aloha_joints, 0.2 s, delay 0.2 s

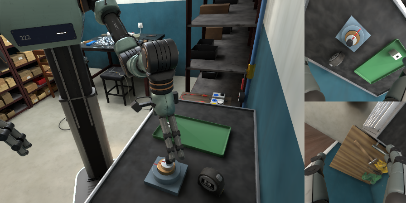R joints 61 -20 53 -11 -115 -77, 642 -54 260, 0 0 -100, 0 100 0, 126, tips 0 -75 146, 12 74 147, -12 74 147. L joints 40 15 75 12 -114 -4, 597 349 162, 2 0 -100, -100 0 -2, 126, tips 0 102 125, 12 -102 129, -12 -103 129. Torso joints 920. Base. Camera 1017 240 538, -84 16 -51, 23 97 -8
[0.691, 0.258, 1.314, 0.218, -1.986, -0.070, 1.00, 0.000, 0.102, 0.125, 0.012, -0.102, 0.129, -0.012, -0.103, 0.129, 1.064, -0.349, 0.924, -0.184, -2.007, -1.340, 1.00, 0.000, -0.075, 0.146, 0.012, 0.074, 0.147, -0.012, 0.074, 0.147, 0.920, 0.000, 0.000, 0.000]

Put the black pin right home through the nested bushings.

done
